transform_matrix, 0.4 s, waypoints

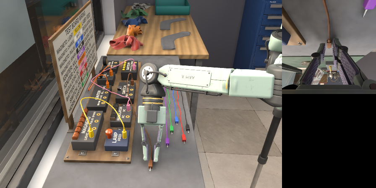R 701 291 32, 3 57 -82, -100 4 0, 18. Base. Camera 697 854 594, 5 -85 -52, -100 -4 -2
matrix: -0.037 -0.999 0.026 0.701 -0.822 0.045 0.568 0.291 -0.569 -0.001 -0.822 0.032; gripper: 0.018
base: 0.000 0.000 0.000

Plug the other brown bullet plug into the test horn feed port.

matrix: -0.037 -0.999 0.027 0.700 -0.822 0.045 0.568 0.291 -0.569 -0.001 -0.823 0.026; gripper: 0.000
